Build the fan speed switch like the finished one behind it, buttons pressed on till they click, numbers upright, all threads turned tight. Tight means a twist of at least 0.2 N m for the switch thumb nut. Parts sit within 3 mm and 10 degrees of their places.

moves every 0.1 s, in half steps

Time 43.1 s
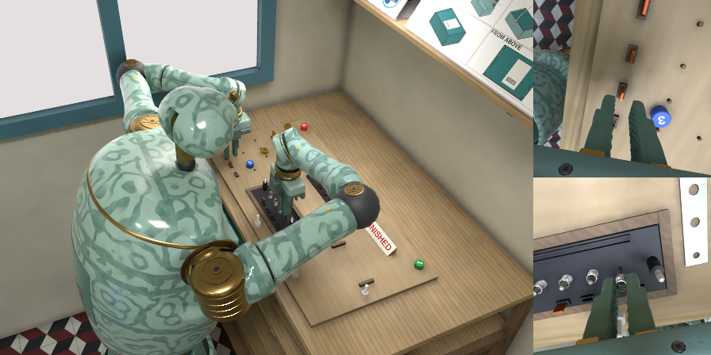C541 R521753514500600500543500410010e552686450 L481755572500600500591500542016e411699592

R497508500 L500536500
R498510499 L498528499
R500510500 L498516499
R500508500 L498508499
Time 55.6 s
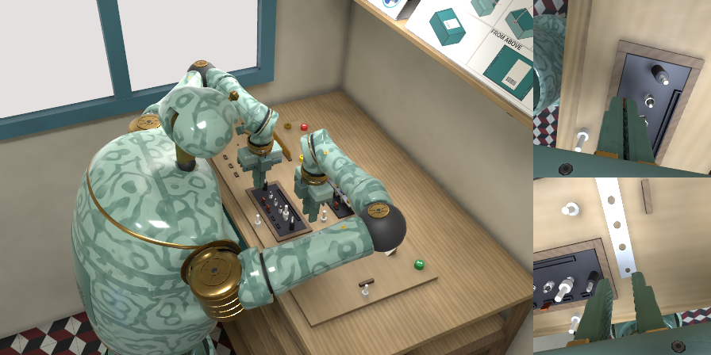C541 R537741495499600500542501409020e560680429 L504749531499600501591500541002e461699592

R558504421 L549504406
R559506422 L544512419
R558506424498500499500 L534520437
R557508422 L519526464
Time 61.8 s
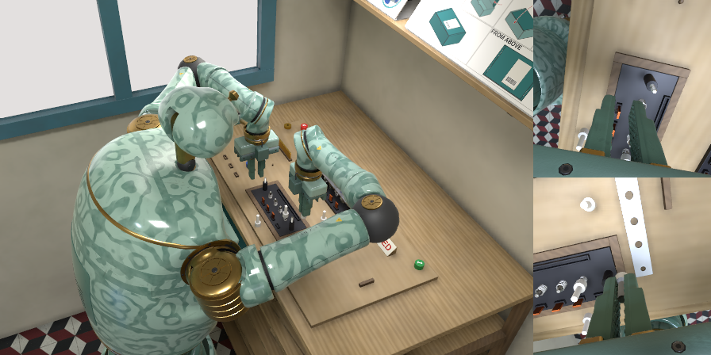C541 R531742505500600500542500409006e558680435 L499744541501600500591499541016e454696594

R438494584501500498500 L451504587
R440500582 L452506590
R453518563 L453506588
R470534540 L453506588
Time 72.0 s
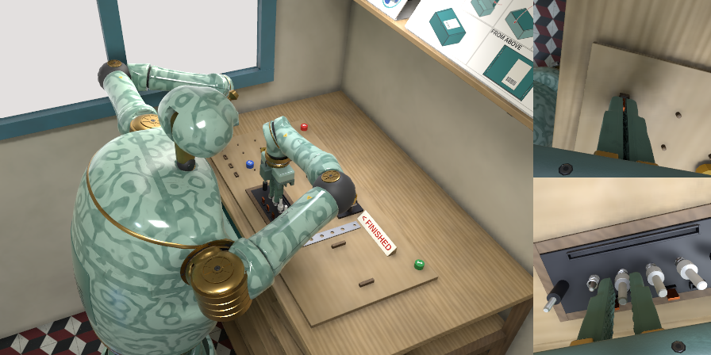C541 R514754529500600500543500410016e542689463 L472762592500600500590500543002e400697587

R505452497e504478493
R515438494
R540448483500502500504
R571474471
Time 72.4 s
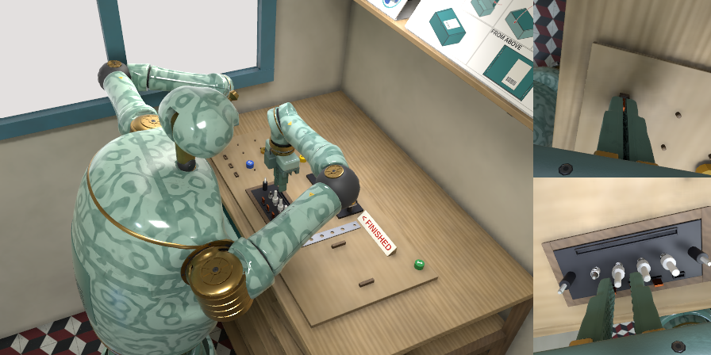C541 R519743528500600501542501409020e544683459 L471762592501600500590499543002e400697587

R592500462
R596514460
R587520463
R574524470498500499500
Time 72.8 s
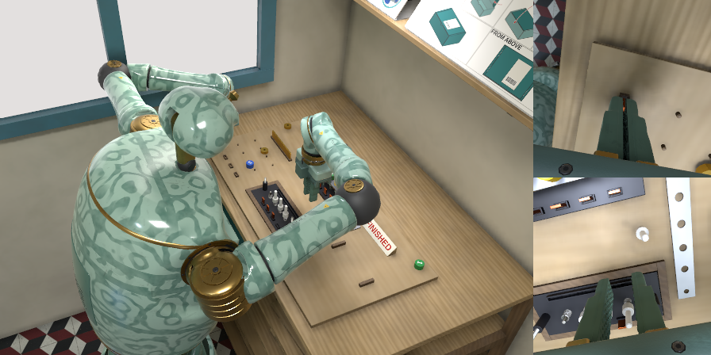C541 R539745520500600501542501409020e552683448 L472762592501600500590499543002e400697587

R552526478
R530526486
R514520493
hold
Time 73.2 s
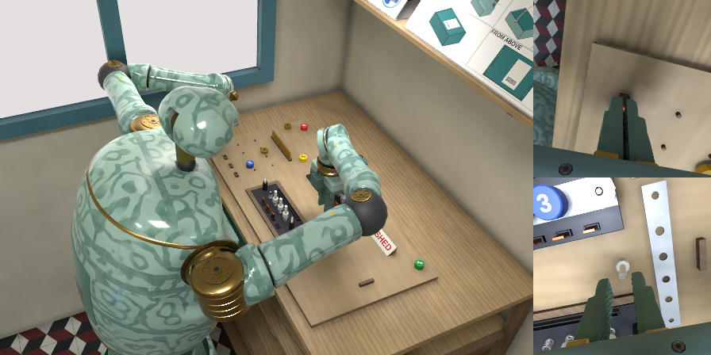C541 R547751516500600500542500409020e555686445 L472762592501600500590499543002e400697587

hold
hold
R500518500
R501536498
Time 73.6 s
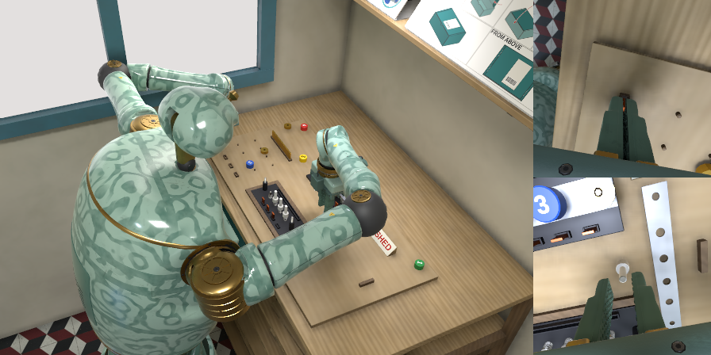C541 R548753516500600500542500409020e555687445 L472762592501600500590499543002e400697587

R501534498
R498526499
R498518499
R500508500
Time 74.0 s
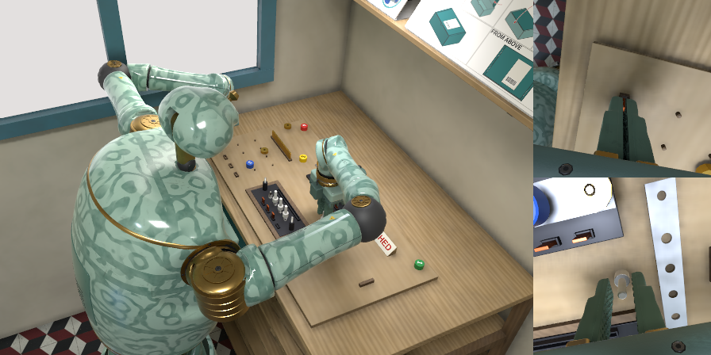C541 R548759516500600500542500409020e555691445 L472762592501600500590499543002e400697587

R500504500
hold
hold
R498500499500500500479
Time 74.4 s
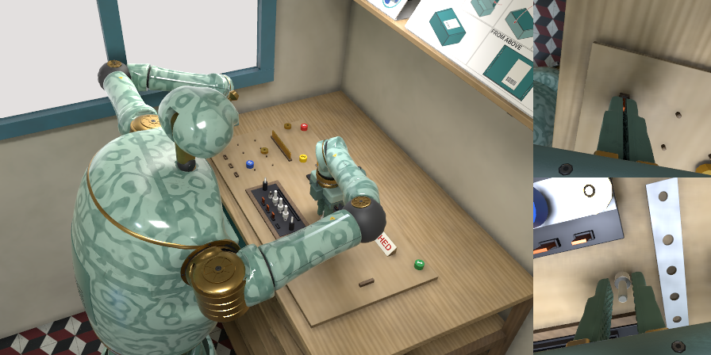C541 R548760516500600500542500409020e555692445 L472762592501600500590499543002e400697587

hold
hold
R500498500
hold
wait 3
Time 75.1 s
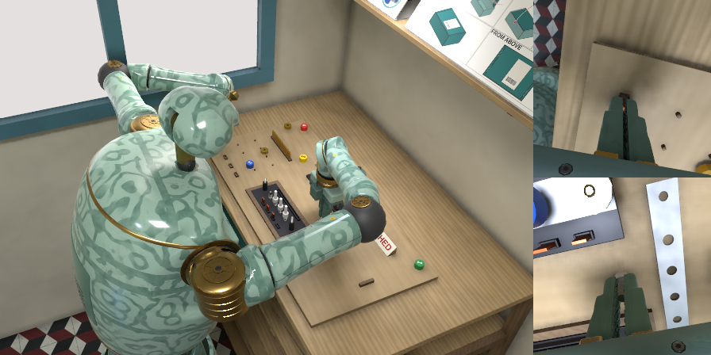C541 R548760516500600500542500409006e555692445 L472762592501600500590499543002e400697587

R498496499
R497484500
R492468504
R476458514
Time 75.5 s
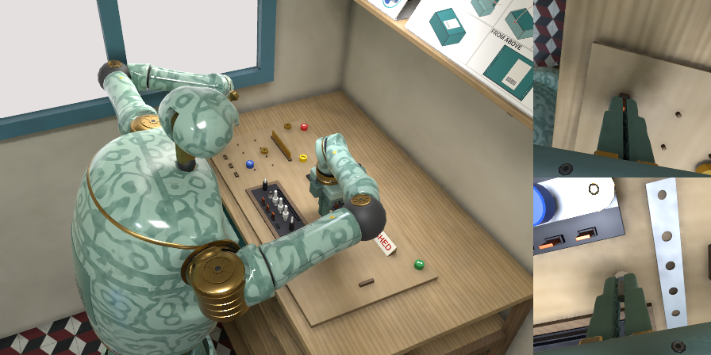C541 R547756517500600500542500409006e555689445 L472762592501600500590499543002e400697587

R458454522
R442456532
R431460539
R424468541e463492547
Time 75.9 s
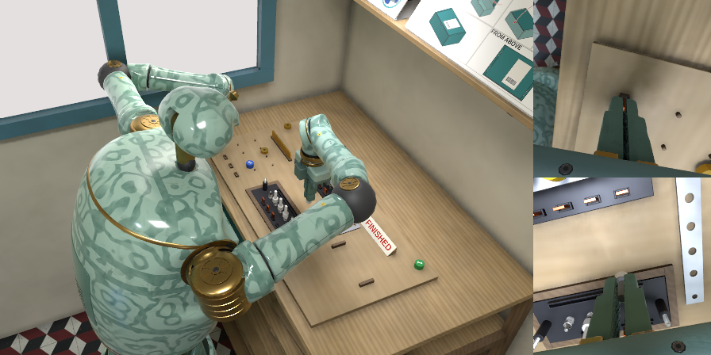C541 R535747524500600500542500409006e549684453 L472762592501600500590499543002e400697587

R422476541
R423486543
R423494543
R437510536
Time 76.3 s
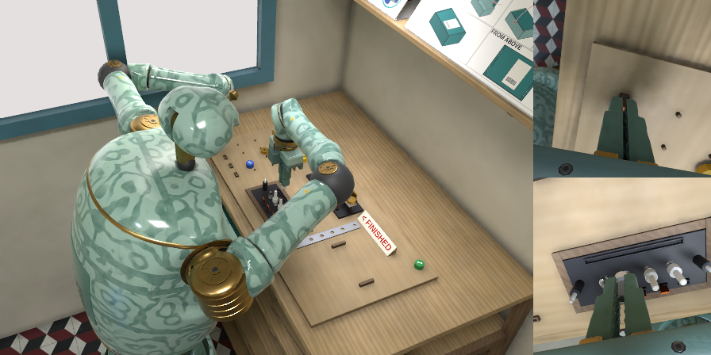C541 R518744533500600499542499409006e539683464 L472762592501600500590499543002e400697587

R453526526
R476532514
R493528502
R500516497
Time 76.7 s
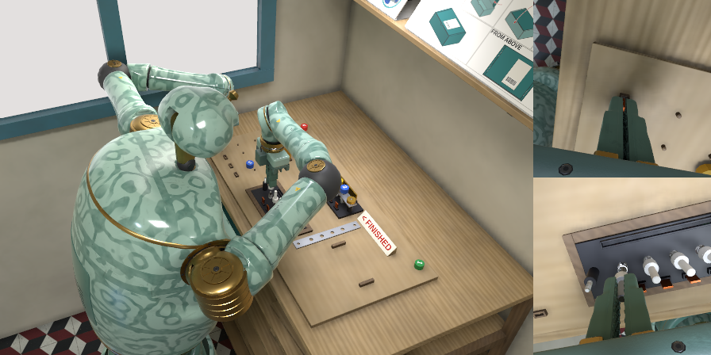C541 R511750537500600500542500409006e535688469 L472762592501600500590499543002e400697587

hold
hold
R498502499501500498500
R498506499
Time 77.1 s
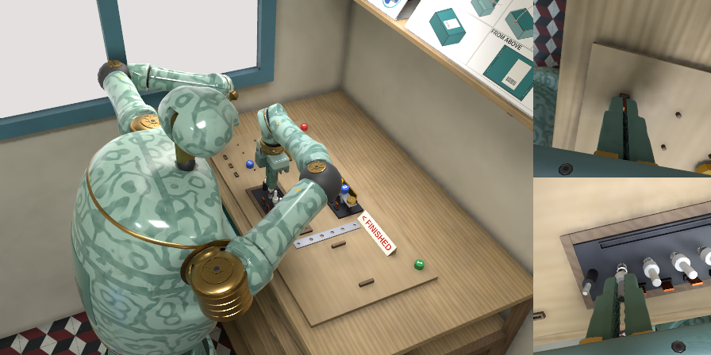C541 R511751537500600500542500409006e535688468 L472762592501600500590499543002e400697587

R498508499
R498510499
R500512500
R500512500
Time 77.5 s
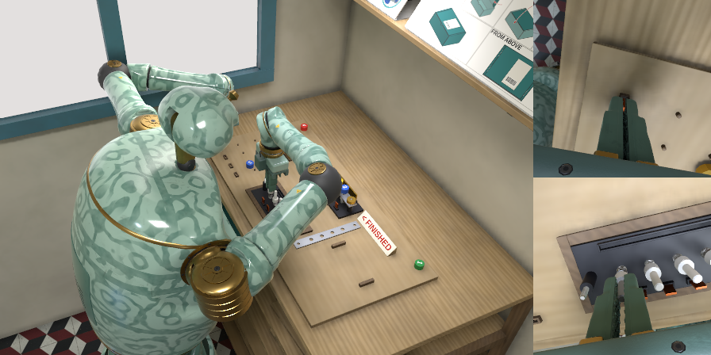C541 R511753537501600500542500409006e535689469 L472762592501600500590499543002e400697587

R500508500
R498504499
R498502499
hold
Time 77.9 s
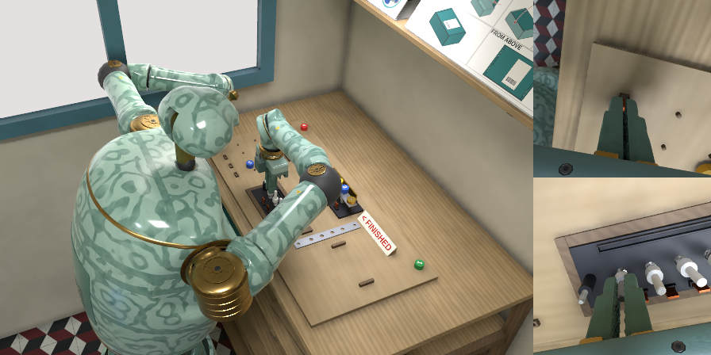C541 R511755537501600500542500409006e535690469 L472762592501600500590499543002e400697587

R501500498
hold
hold
R500500500500500500510
hold
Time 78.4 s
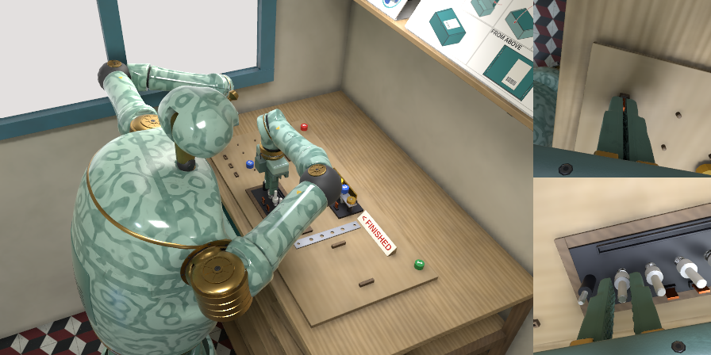C541 R511755537500600500542500409016e536690469 L472762592501600500590499543002e400697587

hold
hold
L500496500
L498482499
R498496499 L504466493
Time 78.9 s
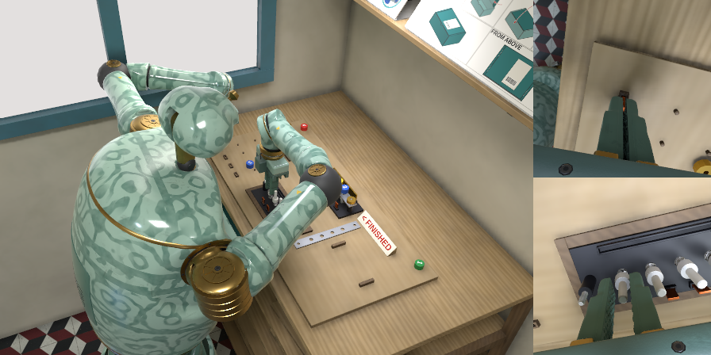C541 R511755537501600500542500409016e535690469 L472759592501600500590499543002e399697587

R498482499 L516464469
R501464498 L530470442
R506446492 L541474422
R514436483500500500513 L546480413499502502500
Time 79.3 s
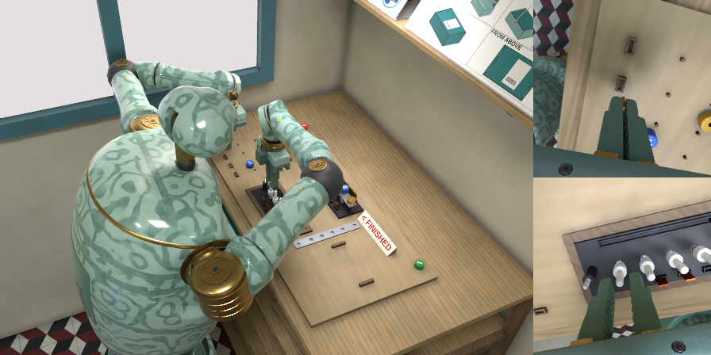C541 R512746536501600500542500409019e536686468 L479753579501600501590499543002e406698590

R535450461 L546484410
R555470439 L548486407e588504526
R567484428e563492427 L549488406e597502521
R567490426 L550490409e604502516
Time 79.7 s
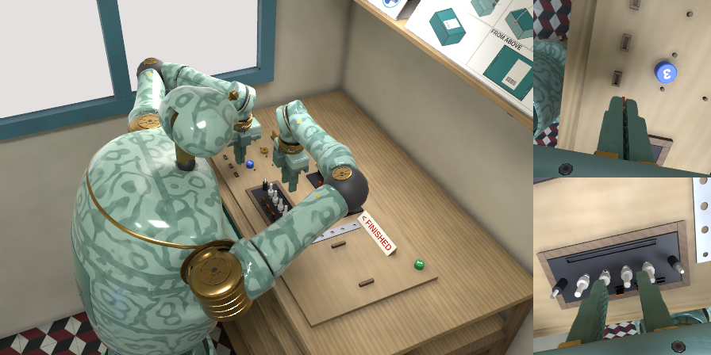C541 R525739523501600501542501409029e546680455 L490750558500600501591499542002e425699595

R566496427 L547494409
R567500426 L547492409
R567502426 L547492409
R568504424 L548494407
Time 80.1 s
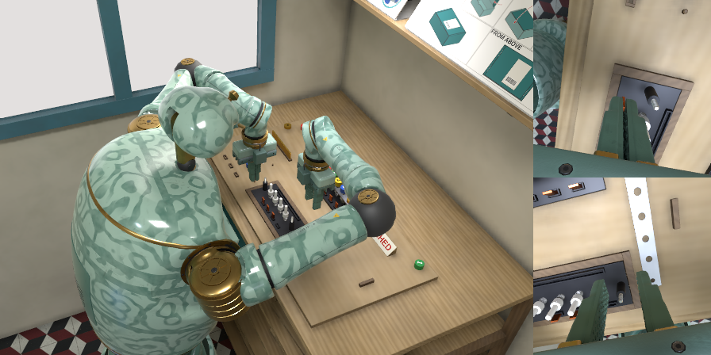C541 R540739506501600501542501409029e557679438 L500749538500600501591499542002e452698594

R566506427499500502500 L547498409
R566510427 L548500407
R558514436 L547502409
R545516449 L546506410
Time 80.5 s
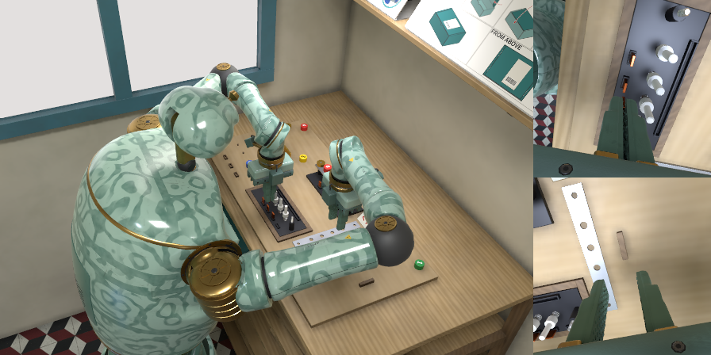C541 R553742492500600501542501409029e562680421 L511749518500600501591499542002e477696584

R531518466 L540514424
R517518480 L532520443
R508510491 L518526468
L505528491
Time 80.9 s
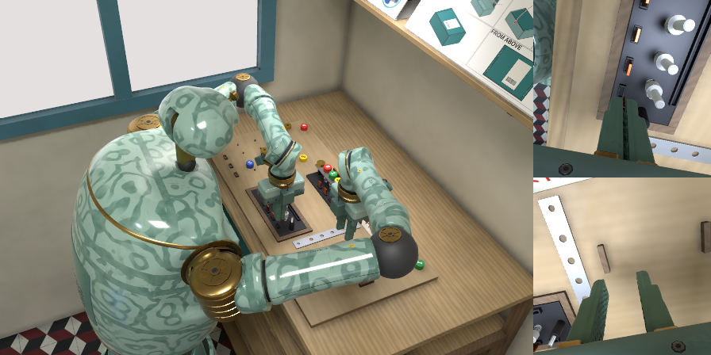C541 R557745488500600501542500409029e563682415 L517754508500600501591499542002e490698575

R497498500 L499518502
hold
hold
hold
L498506499495500488500
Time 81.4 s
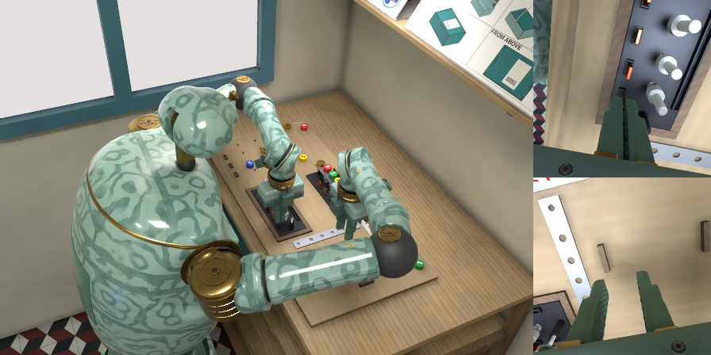C541 R557745488500600500542500409029e563682415 L517756508501600500591499542002e490700575

L500512497489502475500
L498512499489502475500e467544524
L497508500491500480500e470538517
L497506500497500487500
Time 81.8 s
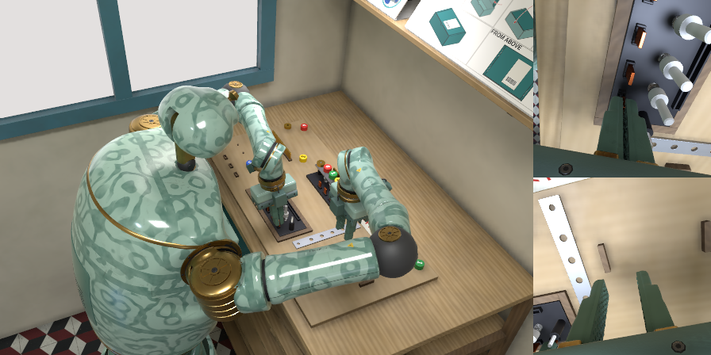C541 R557745488500600500542500409029e563682415 L517758508518598493590487542002e483708580

L498504499
R500500500 L498504499
L496504499499500502500
L494504498
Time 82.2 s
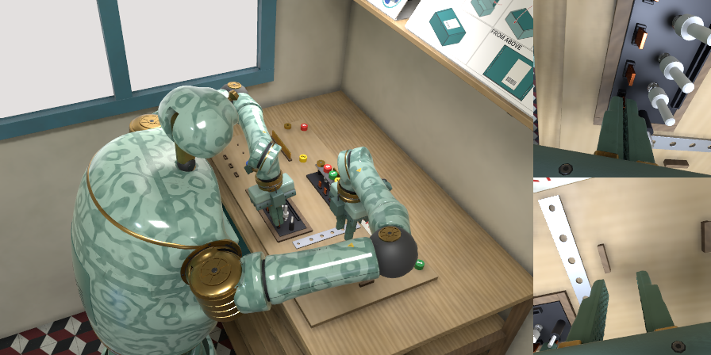C541 R557745488500600500542500409029e563682416 L516758507520598493590485542002e483709580

L493506499
L495506503
L496504507502500504500
L499504504505500512500
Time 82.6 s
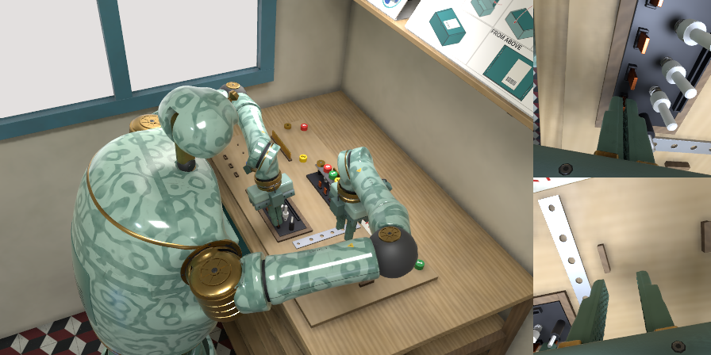C541 R557745488500600500542500409029e563682415 L516758508519598492590486542002e482709580

L502506501509500520500
L503504500509500523500
L501504498508500522500
L501500498504500514500
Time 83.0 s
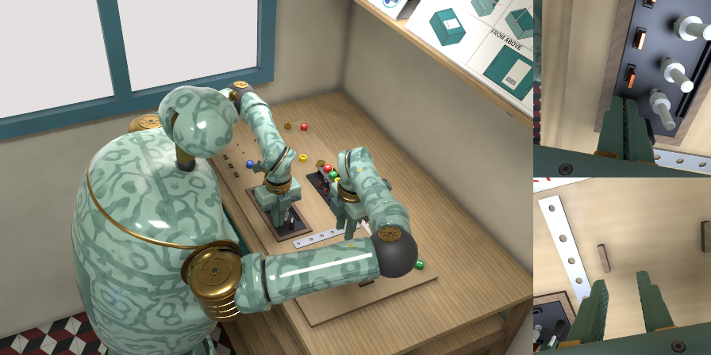C541 R557745488500600500542500409029e563682416 L516760508503600499591498541002e488705576

hold
hold
hold
L498500499500500500511
hold
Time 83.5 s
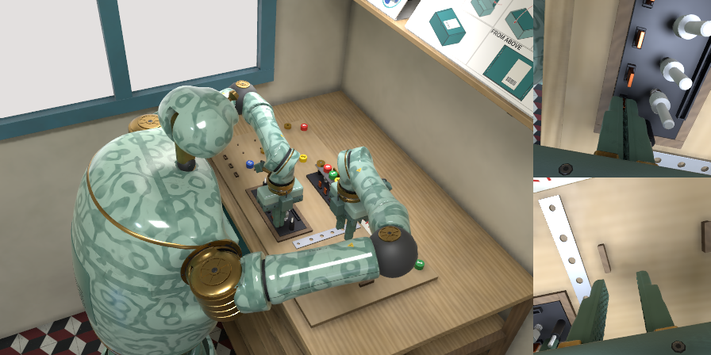C541 R557745488500600500542500409029e563682416 L516760508501600499591500541006e489704575

hold
hold
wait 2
L500488500
L500472500
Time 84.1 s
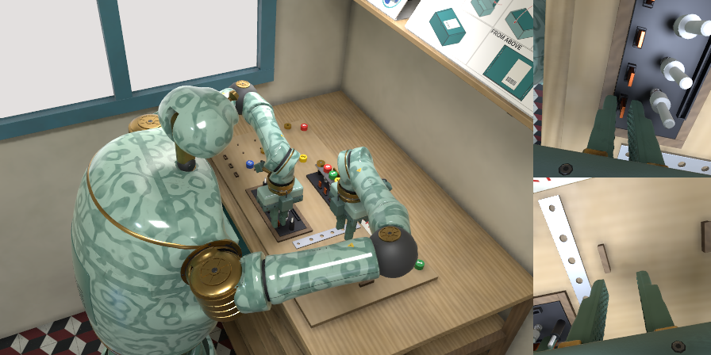C541 R557745488500600500542500409029e563682415 L517759508501600499591500541013e489704575

L499452502
L499432507
L500436534500500500504
L500458572
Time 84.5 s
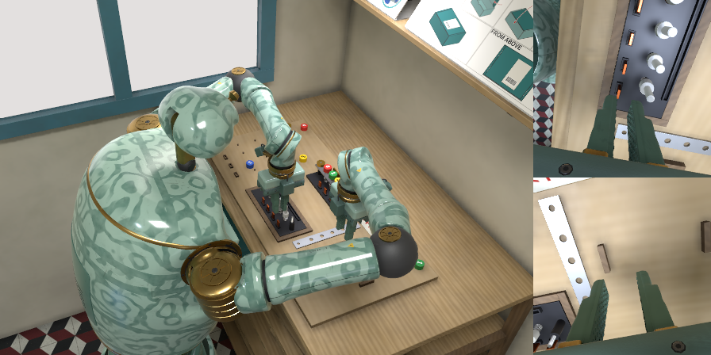C541 R557745488500600501542500409029e563682415 L517746511501600499591499541017e487694578

L498482600e424506554
L499492608e420516550
L499498608e420514543
L500500607e425514534
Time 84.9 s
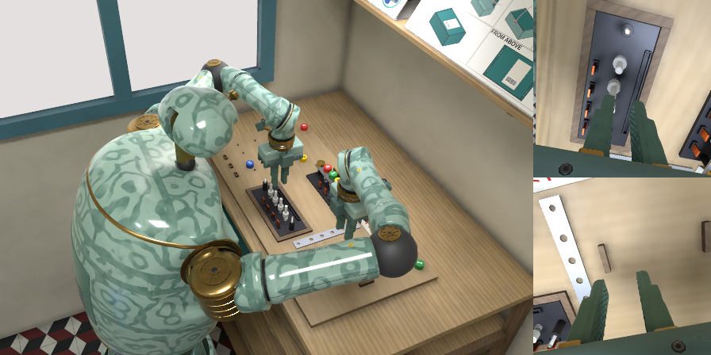C541 R557745488500600500542500409029e563682415 L516744534501600499591500541017e469696589

L499500608e427514528
L499502608
L497506607503498500500
L499508608
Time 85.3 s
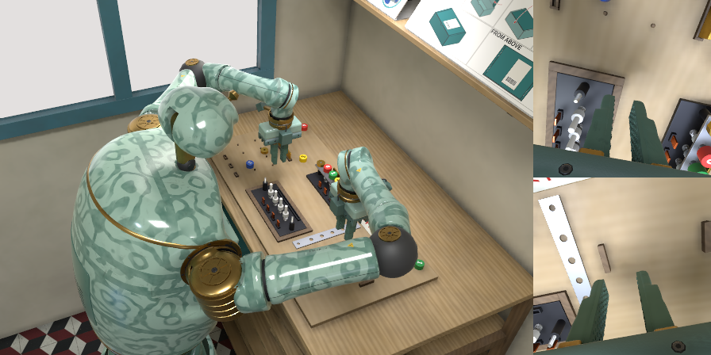C541 R557745488500600500542500409029e563682415 L516744558500600499591500542017e454699594

L499508608
L499508608502500501500
L499510608
L499514605
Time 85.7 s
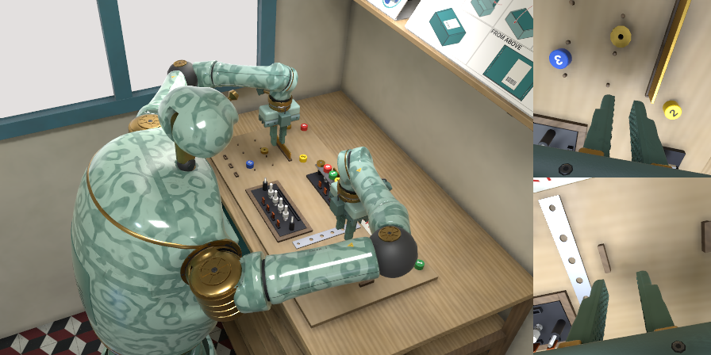C541 R557745488500600500542500409029e563682415 L516746582499600499591501542017e446701595

L501516599
L500518585
L500518562
L501520540
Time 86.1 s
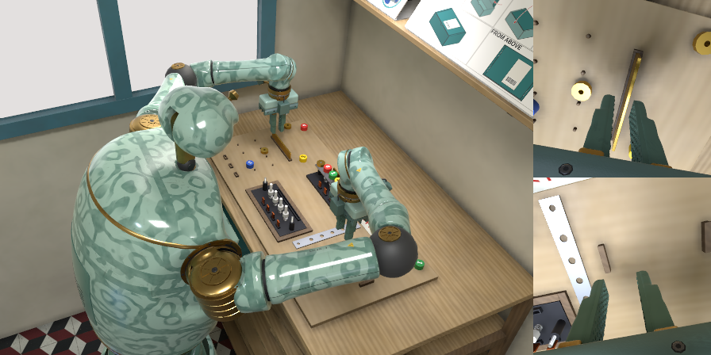C541 R557745488500600500542500409029e563682415 L516750601499600499591501542017e445703595

L501516521
L499506507
hold
hold
hold
